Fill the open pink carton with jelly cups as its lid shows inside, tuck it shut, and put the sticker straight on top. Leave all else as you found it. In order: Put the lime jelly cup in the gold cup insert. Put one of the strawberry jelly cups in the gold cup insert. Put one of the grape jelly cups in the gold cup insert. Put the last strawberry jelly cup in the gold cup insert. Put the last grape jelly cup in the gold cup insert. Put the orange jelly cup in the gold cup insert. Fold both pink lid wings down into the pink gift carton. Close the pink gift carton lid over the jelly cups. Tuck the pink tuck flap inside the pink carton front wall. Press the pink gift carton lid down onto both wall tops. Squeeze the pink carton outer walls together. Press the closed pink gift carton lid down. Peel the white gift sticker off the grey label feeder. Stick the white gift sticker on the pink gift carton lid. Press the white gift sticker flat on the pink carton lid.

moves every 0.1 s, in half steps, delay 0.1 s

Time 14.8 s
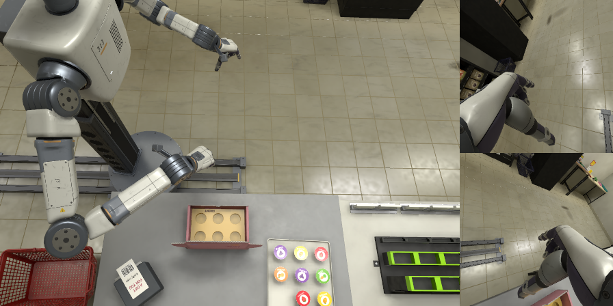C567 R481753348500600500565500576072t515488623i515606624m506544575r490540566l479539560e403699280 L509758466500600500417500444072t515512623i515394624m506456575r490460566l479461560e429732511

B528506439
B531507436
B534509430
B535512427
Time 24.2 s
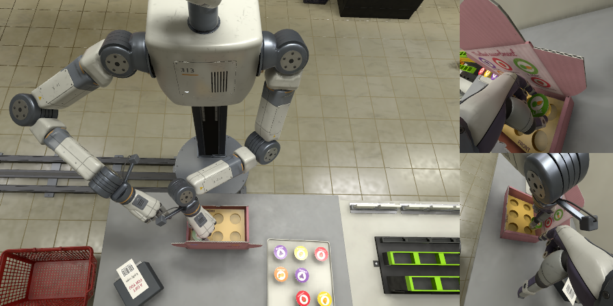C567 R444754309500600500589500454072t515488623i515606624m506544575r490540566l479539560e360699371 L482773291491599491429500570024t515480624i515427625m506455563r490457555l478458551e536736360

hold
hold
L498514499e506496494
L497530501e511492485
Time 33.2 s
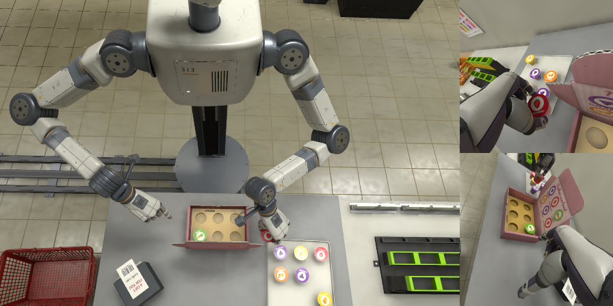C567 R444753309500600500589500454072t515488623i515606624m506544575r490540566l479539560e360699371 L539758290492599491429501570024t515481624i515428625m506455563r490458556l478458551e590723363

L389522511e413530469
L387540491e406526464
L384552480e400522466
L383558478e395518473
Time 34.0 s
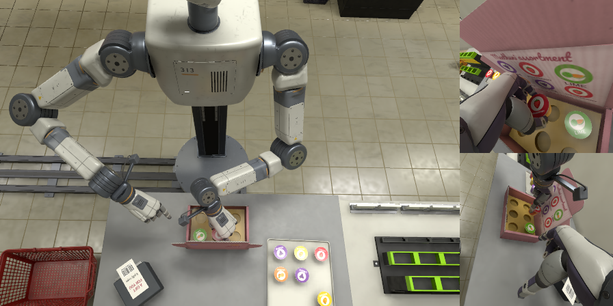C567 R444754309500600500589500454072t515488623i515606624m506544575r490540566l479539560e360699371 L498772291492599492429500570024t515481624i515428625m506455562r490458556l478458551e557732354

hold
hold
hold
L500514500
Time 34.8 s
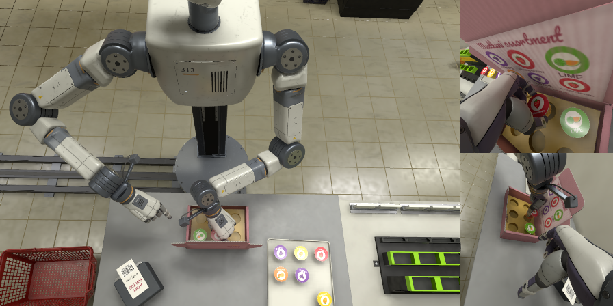C567 R444753309500600500589500454072t515488623i515606624m506544575r490540566l479539560e360699371 L498778291492599491429500570024t515481624i515428625m506455562r490458556l478458551e556733356

L500528500
L500520500
L500514500
L500508500
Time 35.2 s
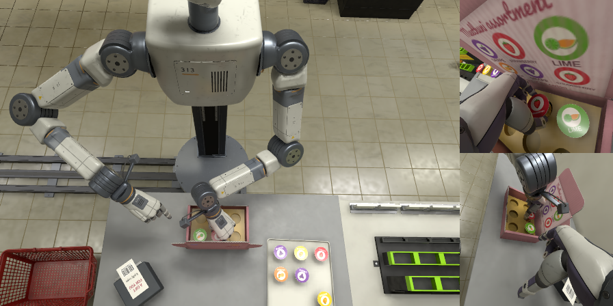C567 R444753309500600500589500454072t515488623i515606624m506544575r490540566l479539560e360699371 L498783291492599492429500570024t515481624i515428625m506455562r490458556l478458551e555734357

hold
hold
hold
Lt500495499i500505499
L500500500t500499500i500501500
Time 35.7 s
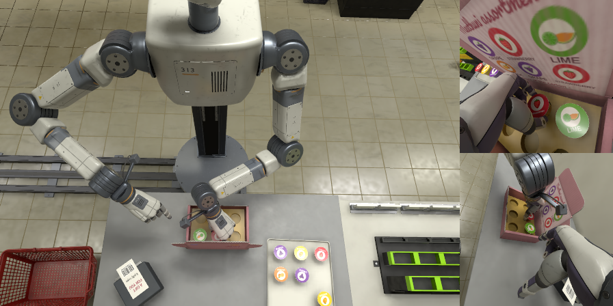C567 R444753309500600500589500454072t515488623i515606624m506544575r490540566l479539560e360699371 L498785291492599491429500570024t515481624i515428625m506455562r490458556l478458551e555734357

Lt500502500i500498500
Lt500504500i500496500
Lt500508500i500492500m500501503r500501502l500501501
Li500492500m500501506r500502506l501503503
Lt500504500i500495500r500500505l500501504
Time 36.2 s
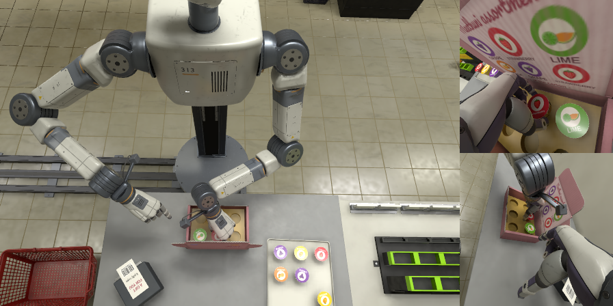C567 R444753309500600500589500454072t515488623i515606624m506544575r490540566l479539560e360699371 L498785291492599491429500570031t515485624i515422625m506455563r490458556l478458551e555734357

Lm500500506r500501503l500501503
Lm500500506r500500502l501501505
Lm500501505r500500502
L502488501r500500502l501500504e506496494
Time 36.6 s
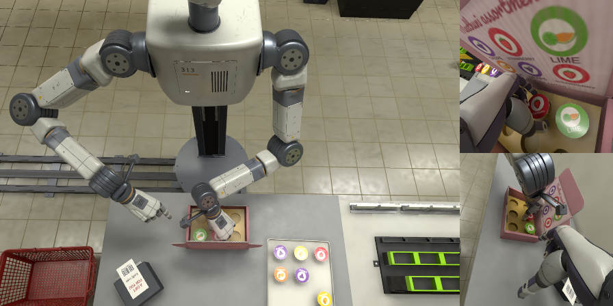C567 R444753309500600500589500454072t515488623i515606624m506544575r490540566l479539560e360699371 L498785291492599491429500570037t515489624i515418625m506456571r490460562l478461556e555734357

L504468501r500500502l500500502e512492489
L527452509500508500500r500500502
L566444524501522498500r500500502
L602448530503532497500
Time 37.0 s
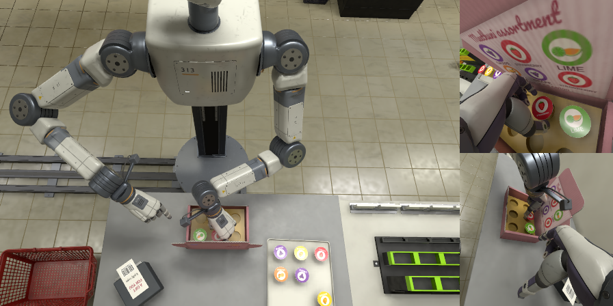C567 R444754309500600500589500454072t515488623i515606624m506544575r490540566l479539560e360699371 L500779291491599491430500572037t515489624i515418625m506457574r490459564l479461559e559733356

L619452523503534497500e644458530
L623460505503534497500e640442528
L622468488501532498500e630434529
L616484467501530498500e609432526
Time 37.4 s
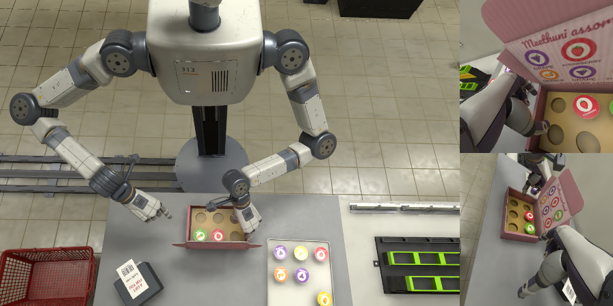C567 R444753309500600500589500454072t515488623i515606624m506544575r490540566l479539560e360699371 L522769296492600495448500585037t515489624i515418625m506457574r490459566l479461559e585726362

L609508446503526499500
L603528427503522499500
L600542416501520498500
L584542427501518498500
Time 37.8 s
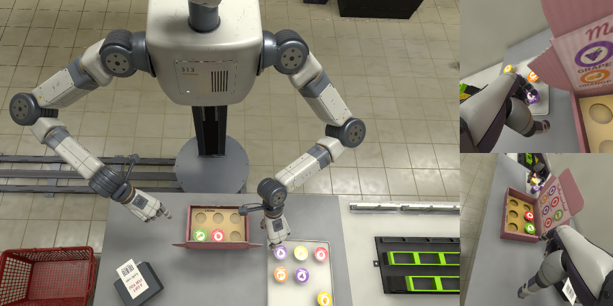C567 R444753309500600500589500454072t515488623i515606624m506544575r490540566l479539560e360699371 L544770286492600498465500594037t515489624i515418625m506457574r490459566l479461559e602714366

L551534454
L518522483498506499500
L503510497498502499500
hold
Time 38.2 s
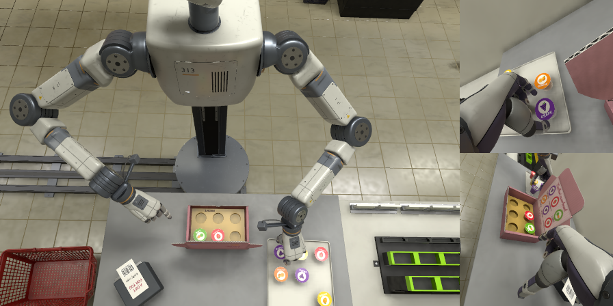C567 R444754309500600500589500454072t515488623i515606624m506544575r490540566l479539560e360699371 L556777276493600499473499596037t515489624i515418625m506457574r490459566l479461559e604711365

hold
hold
L497516501
L497530501
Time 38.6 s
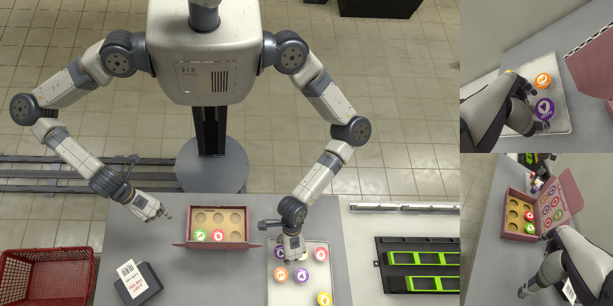C567 R444753309500600500589500454072t515488623i515606624m506544575r490540566l479539560e360699371 L556777276493600498473500596037t515489624i515418625m506457574r490459566l479461559e604711365

L497540501
L500536500
L500524500
hold
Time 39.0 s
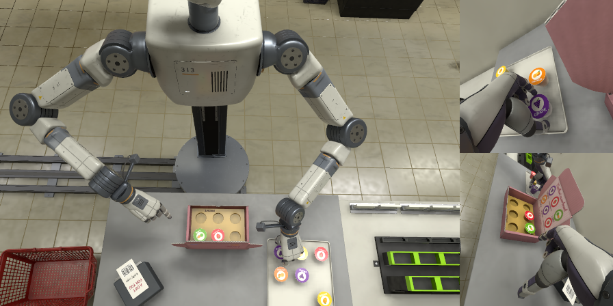C567 R444753309500600500589500454072t515488623i515606624m506544575r490540566l479539560e360699371 L556784276493600498473500596037t515489624i515418625m506457574r490459566l479461559e602714365

hold
hold
Lt500495500i500505500
hold
Lt500495500i500505500
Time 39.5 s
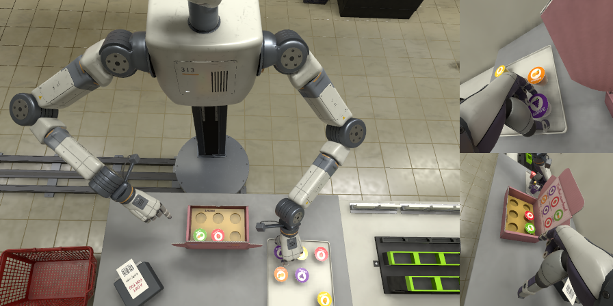C567 R444753309500600500589500454072t515488623i515606624m506544575r490540566l479539560e360699371 L556785276493600498473500596034t515487624i515420625m506457574r490459566l479461559e602715365

Lt500496500i500505500
Lt500497500i500505500
Lt500496500i500505500
Lt500499500i500501500
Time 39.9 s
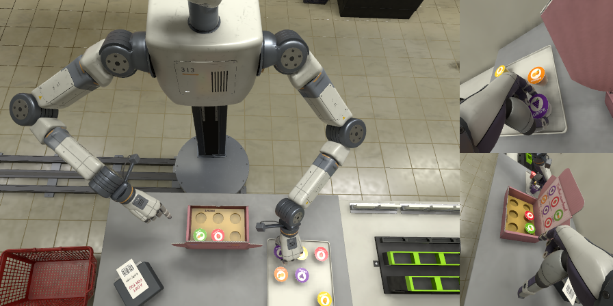C567 R444753309500600500589500454072t515488623i515606624m506544575r490540566l479539560e360699371 L556785276493600498473500596027t515483624i515425625m506457574r490459566l479461559e602715365

Lt501495499i501504499l500500499
Lt500491499i501509499m500500497r500500497l501500498
Lt500489498i501511498l501500497
L500486500m500500497r500500497e508488494
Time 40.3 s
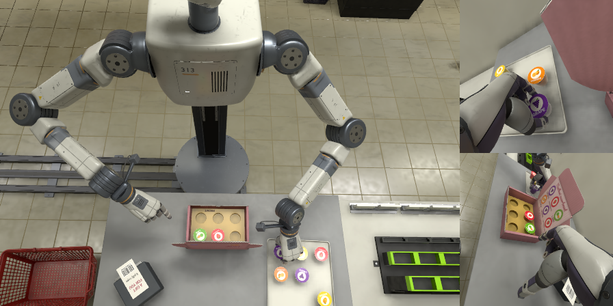C567 R444753309500600500589500454072t515488623i515606624m506544575r490540566l479539560e360699371 L556785276493600498473500596025t515481624i515427625m506457572r490459564l479461558e602715365

L500462500t501489498i501511498m500500497r500500497l501500497
L487438508500494500500m500500497r500500497
L459424526500482500500m500500497r500500497l500500498
L432426547500472500500i501511498m500500497r500500497l500500498
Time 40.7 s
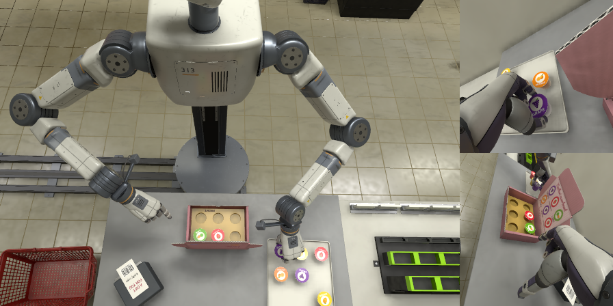C567 R444753309500600500589500454072t515488623i515606624m506544575r490540566l479539560e360699371 L554776277493600498471500596023t515480624i515427625m506457568r490460560l480461555e604712365

L413442566500462500500
L402464572502458501500m500500497r500499498l500499498e436550483
L395482566502458501500e415556476
L389506541501460498500e389558465
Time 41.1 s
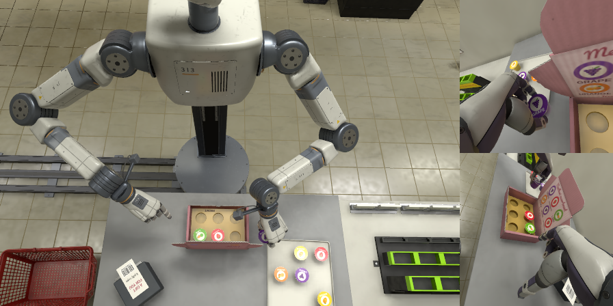C567 R444753309500600500589500454072t515488623i515606624m506544575r490540566l479539560e360699371 L537766290493600496447500585023t515480624i515427625m506457565r491459558l479461552e597718363

L379528503501464498500m500499499r499499499l500499499e365556457
L398538483501472498500e380540462
L440534484
L480524496500494500500m500499499r500499499l500499499
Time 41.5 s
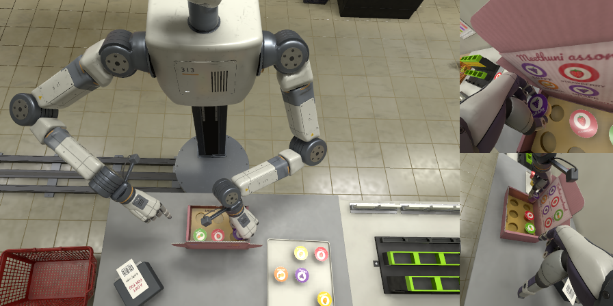C567 R444754309500600500589500454072t515488623i515606624m506544575r490540566l479539560e360699371 L516771291495600495430500571024t515480624i515427625m506456563r490458557l478459551e573728356

L498510499
hold
L500500500
hold
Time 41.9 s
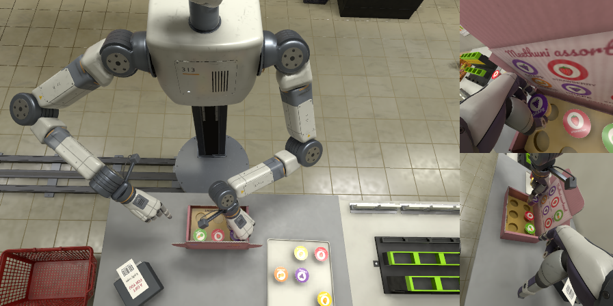C567 R444753309500600500589500454072t515488623i515606624m506544575r490540566l479539560e360699371 L515773290495600495429500570024t515480624i515427625m506455563r490458556l478459551e570729355

hold
hold
L502514501
L501528503
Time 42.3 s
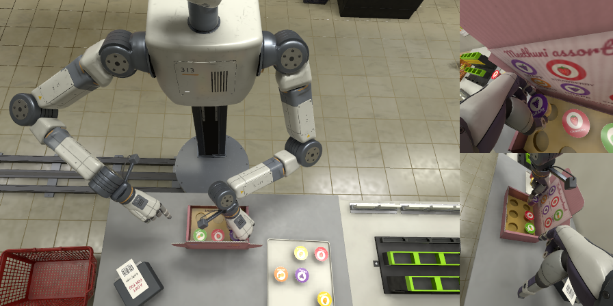C567 R444753309500600500589500454072t515488623i515606624m506544575r490540566l479539560e360699371 L515773290495600495429500570024t515480624i515427625m506455563r490458556l478459551e570729355

L499536502
L497534501
L500532500
L500528500
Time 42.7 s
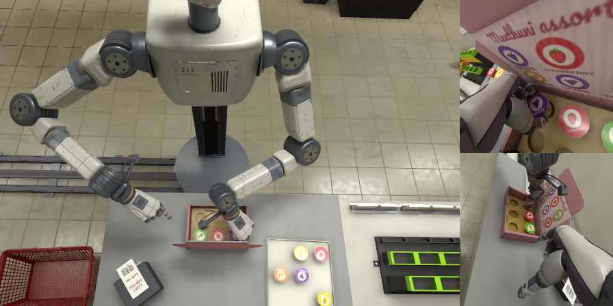C567 R444754309500600500589500454072t515488623i515606624m506544575r490540566l479539560e360699371 L515780291495600495429500570024t515480624i515427625m506455563r490458556l478459551e569731357

L500522500
L499516502
hold
L500502500
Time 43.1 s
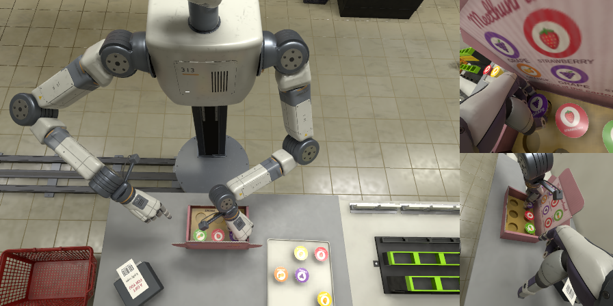C567 R444753309500600500589500454072t515488623i515606624m506544575r490540566l479539560e360699371 L515784291495600495429500570024t515480624i515427625m506455563r490458556l478459551e568732358

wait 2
Lt501495499i501506499
L500500500t500501500i500501500
Lt500502500i500498500
Lt500503500i500496500
Lt500507500i500491500m500501503r500501502l500501501
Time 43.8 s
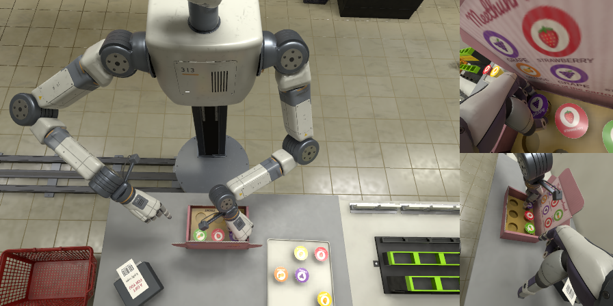C567 R444753309500600500589500454072t515488623i515606624m506544575r490540566l479539560e360699371 L515785291495600495429500570028t515483624i515425625m506455563r490458556l478459551e568732358

Lt500507500i500492500m500501507r500503503l501502505
Lt500504500i500495500m500502507r500502506l500501504
Lm500501507r500501504l500501503
Lm500500505r500500503l501501504
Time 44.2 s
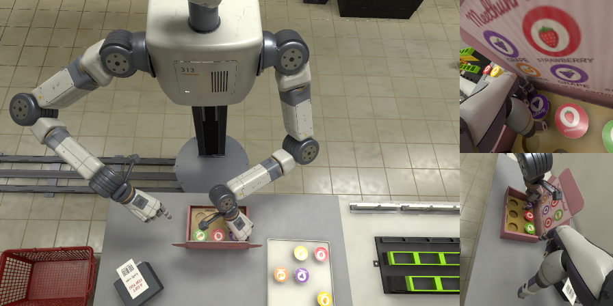C567 R444753309500600500589500454072t515488623i515606624m506544575r490540566l479539560e360699371 L515784291495600495429500570037t515489624i515417625m506457570r490460561l478460555e568732358

Lr500500502l501501504
L500488500r500500502l501500504
L502468501m500500501r500500502l500500502e510490491
L517438506r500500502e527484490
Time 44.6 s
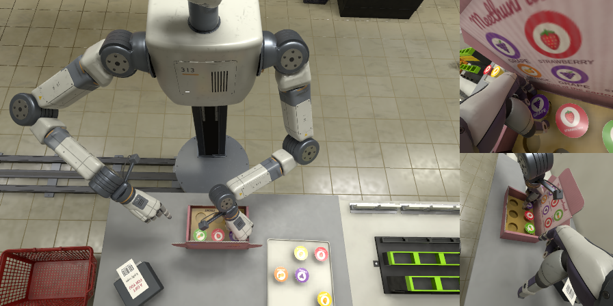C567 R444753309500600500589500454072t515488623i515606624m506544575r490540566l479539560e360699371 L515783291495600495429500570037t515489624i515417625m506457574r490460564l479461559e568732358

L542410514503500499500r500500502e548478495
L565400520e565474503
L578408518e571470507
L591440505503500499500e574468512
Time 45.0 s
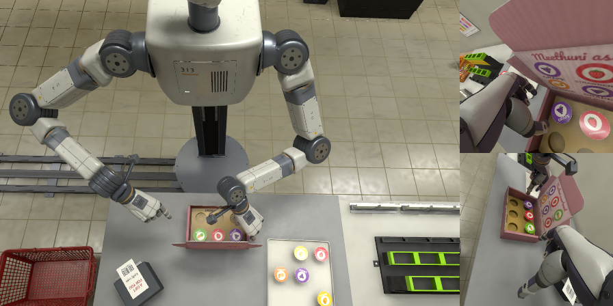C567 R444754309500600500589500454072t515488623i515606624m506544575r490540566l479539560e360699371 L524766294495600495429500570037t515489624i515417625m506457574r490460566l479461559e577728357

L603480484503500497500e571466520
L611512466503500497500e568466523
L617528459503500497500e563466525
L622532459503500497500e559466526
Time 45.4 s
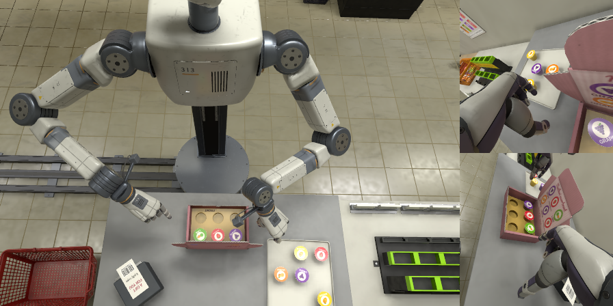C567 R444754309500600500589500454072t515488623i515606624m506544575r490540566l479539560e360699371 L544763290497600497429500570037t515489624i515417625m506457574r490460566l479461560e591721361

L621530460e551466524
L620530462501500498500e545466522
L623530461501500498500
L623532461501500498500
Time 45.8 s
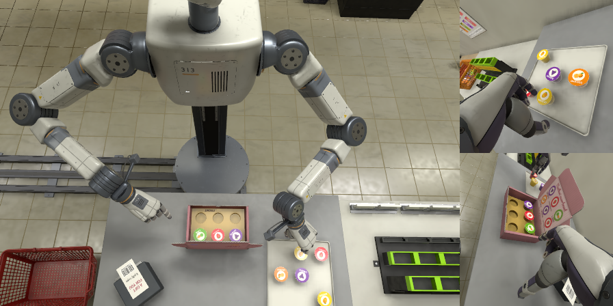C567 R444753309500600500589500454072t515488623i515606624m506544575r490540566l479539560e360699371 L569769282499600499429500570037t515489624i515417625m506457574r490460566l479461560e602714366

L628534459501498498500
L606532466501498498500
L564526479
L523518493
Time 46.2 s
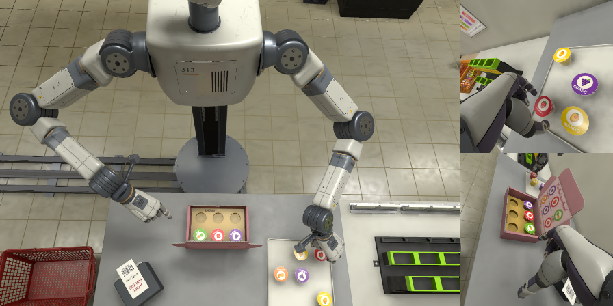C567 R444753309500600500589500454072t515488623i515606624m506544575r490540566l479539560e360699371 L592775275499600500428499570037t515489624i515417625m506457574r490460566l479461560e607710368

hold
hold
hold
hold
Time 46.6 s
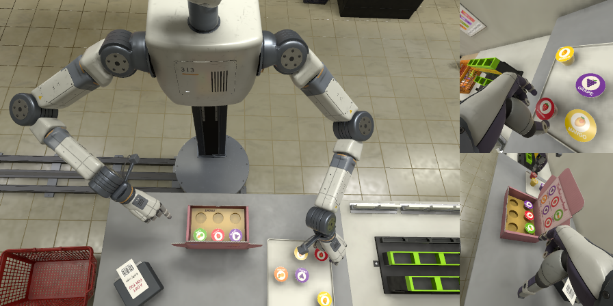C567 R444753309500600500589500454072t515488623i515606624m506544575r490540566l479539560e360699371 L593777274500600500428500570037t515489624i515417625m506457574r490460566l479461560e607710368

L500516500
L500530500
L500538500
L498536499e491508495
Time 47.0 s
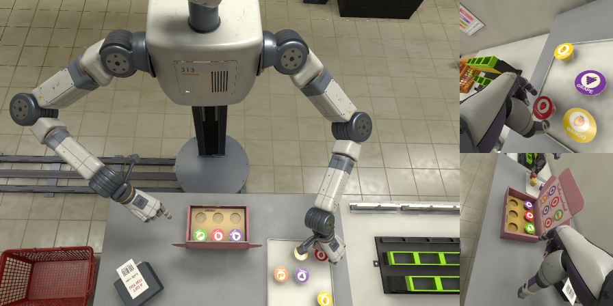C567 R444753309500600500589500454072t515488623i515606624m506544575r490540566l479539560e360699371 L593781274500600500428500570037t515489624i515417625m506457574r490460566l479461560e606711368

L500524500
L500508500
hold
hold
hold
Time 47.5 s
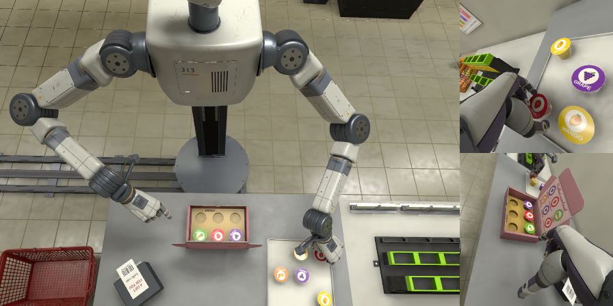C567 R444753309500600500589500454072t515488623i515606624m506544575r490540566l479539560e360699371 L593785275500600500428500570037t515489624i515417625m506457574r490460566l479461560e604713367

Lt500495500i500505500
hold
Li500505500
Lt500496500i500505500
Li500505500
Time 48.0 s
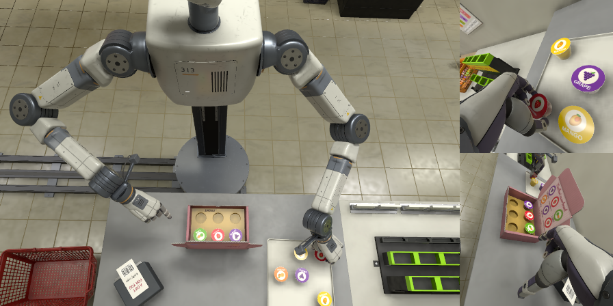C567 R444753309500600500589500454072t515488623i515606624m506544575r490540566l479539560e360699371 L593785274500600500428500570030t515484624i515423625m506457574r490460566l479461560e604713367

Lt500497500i500505500
Lt500501500i501500500
Lt501496500i501504500m500500499
Lt501491499i501508499m500500497r500500497l501499498
Lt501489499i501511498
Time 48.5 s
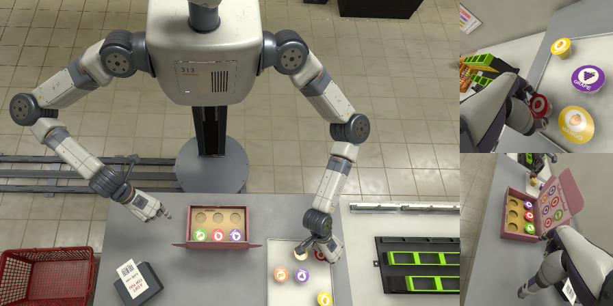C567 R444753309500600500589500454072t515488623i515606624m506544575r490540566l479539560e360699371 L593785275500600500428500570027t515483624i516426625m506457574r490460566l479461560e604713367

L500486500m500500497r500500497l501500497
L500462500t500489499i501512498m500500497r500500497l500500497
L484444505i501511498m500500497r500500497
L453438516m500500497r500500497l500500498
